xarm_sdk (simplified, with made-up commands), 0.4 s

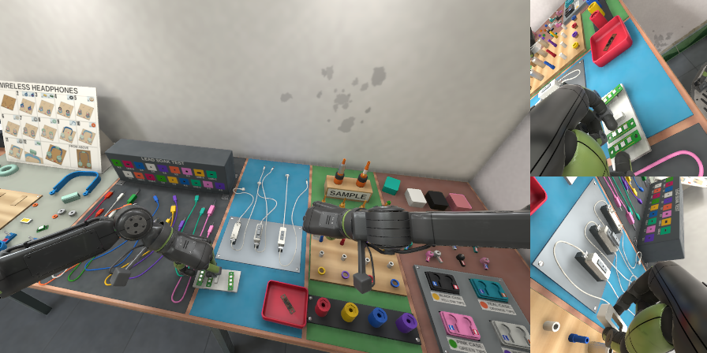R 460 -141 90, 48 -16 -86, 33 94 1, 6, tips 15 31 124, 16 60 125, 7 45 62, -10 43 56, -22 42 50. L 377 158 18, 1 -3 -100, 11 99 -3, 15, tips 17 -26 106, 17 -68 108, 6 -44 74, -9 -40 65, -22 -39 59. Base. Camera 119 -1 586, 74 -1 -67, -1 -100 0
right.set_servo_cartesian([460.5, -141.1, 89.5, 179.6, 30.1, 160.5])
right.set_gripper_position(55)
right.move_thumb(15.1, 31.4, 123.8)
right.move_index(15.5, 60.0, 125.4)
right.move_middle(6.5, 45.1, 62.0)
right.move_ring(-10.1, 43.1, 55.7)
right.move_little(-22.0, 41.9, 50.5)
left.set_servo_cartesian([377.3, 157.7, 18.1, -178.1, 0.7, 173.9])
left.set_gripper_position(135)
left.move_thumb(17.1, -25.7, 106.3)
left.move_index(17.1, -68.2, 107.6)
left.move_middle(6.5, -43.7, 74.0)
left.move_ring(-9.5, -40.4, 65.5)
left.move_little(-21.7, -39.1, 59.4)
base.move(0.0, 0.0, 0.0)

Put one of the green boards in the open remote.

right.set_servo_cartesian([460.3, -141.0, 89.6, 179.5, 30.1, 160.4])
right.set_gripper_position(0)
right.move_thumb(15.4, 39.4, 121.4)
right.move_index(16.4, 52.4, 123.3)
right.move_middle(6.5, 45.2, 62.6)
right.move_ring(-10.2, 42.8, 55.7)
right.move_little(-21.4, 41.4, 51.1)
left.set_servo_cartesian([377.9, 155.2, 14.7, -178.1, 0.7, 174.0])
left.set_gripper_position(114)
left.move_thumb(17.1, -28.2, 105.8)
left.move_index(17.1, -66.2, 107.1)
left.move_middle(6.5, -43.7, 73.0)
left.move_ring(-9.5, -40.5, 65.5)
left.move_little(-21.1, -39.1, 58.5)
base.move(0.0, 0.2, 0.0)
